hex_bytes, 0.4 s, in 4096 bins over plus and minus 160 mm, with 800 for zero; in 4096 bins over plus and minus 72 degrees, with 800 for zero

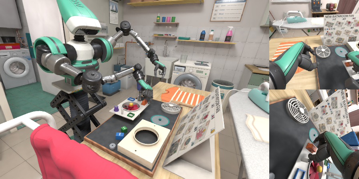R 86 396 785, -17 94 -30, 87 0 -49, 30, tips 15 15 124, 15 78 125, 6 43 74, -10 40 66, -22 39 60. L 202 283 978, -19 81 -55, -95 0 32, 18, tips 15 -24 125, 15 -70 126, 7 -43 74, -10 -40 66, -21 -39 60. Base. Camera 498, 2 38 93, 100 -5 0

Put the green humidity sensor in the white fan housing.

6EF7FC6CE80083182EAEF800800800800800800800800800800800800800800800800800800800800800D0E800800800800800800800800800800800800800800800800800800
